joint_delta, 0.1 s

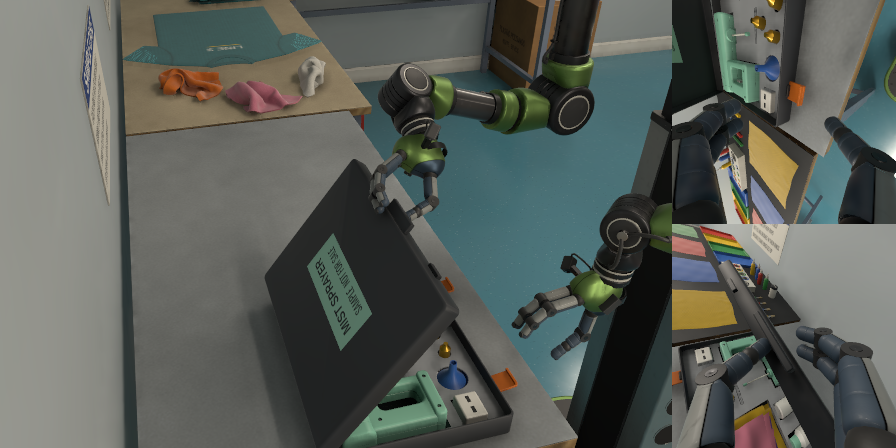R joints -8 -7 116 58 -98 11, 475 22 310, 57 74 -36, 81 -41 42, 27, tips 0 -23 146, 12 22 147, -12 21 147. L joints -46 -44 122 -4 -75 50, 255 160 113, 71 4 -71, -71 -4 -71, 92, tips 0 55 146, 12 -54 147, -12 -54 147. Torso joints 782. Base. Camera 758 881 884, -18 -81 -56, -98 21 0

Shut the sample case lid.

R482450525457528462499t500500500i500500500m500500500 Lt500500500i500500500m500500500 B500500500
